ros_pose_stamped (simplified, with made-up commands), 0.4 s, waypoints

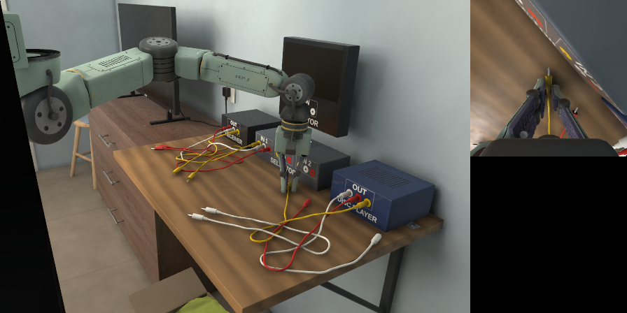R 768 -139 20, 0 0 -100, 68 -74 0, 11. Base. Camera 148 -783 458, 53 76 -38, 83 -56 2
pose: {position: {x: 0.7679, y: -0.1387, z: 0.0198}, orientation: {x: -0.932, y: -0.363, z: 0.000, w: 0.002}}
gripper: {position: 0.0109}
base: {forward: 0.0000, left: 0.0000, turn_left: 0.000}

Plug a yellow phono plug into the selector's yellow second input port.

pose: {position: {x: 0.7679, y: -0.1376, z: 0.0270}, orientation: {x: -0.935, y: -0.355, z: 0.000, w: 0.002}}
gripper: {position: 0.0000}
